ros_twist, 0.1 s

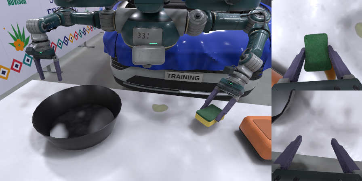R 224 -439 860, 4 0 -100, 2 -100 0, 80. L 304 272 818, 43 -50 -75, -76 -65 0, 57. Camera 825 80 1221, -83 -15 -53, -18 98 0

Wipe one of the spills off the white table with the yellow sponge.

right_twist: {linear: {x: 0.000, y: 0.000, z: 0.000}, angular: {x: 0.00, y: 0.00, z: 0.00}}
right_gripper: {position: 0.080}
left_twist: {linear: {x: -0.068, y: 0.108, z: -0.056}, angular: {x: 0.00, y: 0.00, z: 0.00}}
left_gripper: {position: 0.038}
